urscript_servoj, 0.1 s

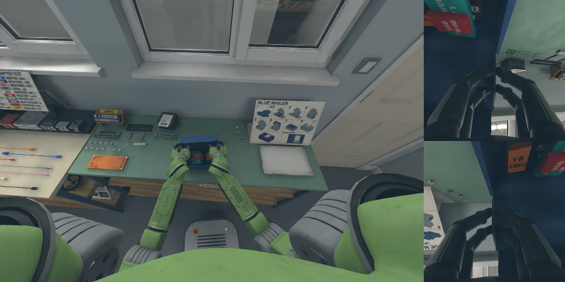R joints -30 -20 22 99 -16 -64 -30, 541 -64 152, 83 -5 -56, 7 100 2, 0, tips 18 -8 147, 18 5 146, -18 7 146, -18 -6 146. L joints -17 -33 36 94 -10 -54 -45, 540 137 153, 82 6 -56, -8 100 -1, 0, tips 18 7 147, 18 -7 147, -18 -7 147, -18 7 146. Torso joints 813. Base. Camera 103 -5 848, 56 -4 -83, -6 -100 0
servoj([-0.5238, -0.3451, 0.3758, 1.7227, -0.2879, -1.1170, -0.5233]) # right
rq_move(255) # right
set_thumb([0.018, -0.008, 0.147]) # right
set_index([0.018, 0.005, 0.146]) # right
set_middle([-0.018, 0.007, 0.146]) # right
set_ring([-0.018, -0.006, 0.146]) # right
servoj([-0.2914, -0.5734, 0.6361, 1.6355, -0.1762, -0.9353, -0.7933]) # left
rq_move(255) # left
set_thumb([0.018, 0.007, 0.147]) # left
set_index([0.018, -0.007, 0.147]) # left
set_middle([-0.018, -0.007, 0.147]) # left
set_ring([-0.018, 0.007, 0.146]) # left
set_torso([0.813])
set_base([0.000, 0.000, 0.0000])

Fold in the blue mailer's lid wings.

servoj([-0.5973, -0.3639, 0.2386, 1.7024, -0.7266, -0.8751, -0.2172]) # right
set_thumb([0.018, 0.005, 0.140]) # right
set_index([0.018, -0.011, 0.138]) # right
set_middle([-0.018, -0.009, 0.138]) # right
set_ring([-0.018, 0.007, 0.140]) # right
servoj([-0.3372, -0.5676, 0.4417, 1.6536, -0.6404, -0.6143, -0.4951]) # left
set_thumb([0.018, -0.006, 0.140]) # left
set_index([0.018, 0.009, 0.140]) # left
set_middle([-0.018, 0.009, 0.139]) # left
set_ring([-0.018, -0.008, 0.138]) # left
set_base([0.000, 0.000, 0.0001])
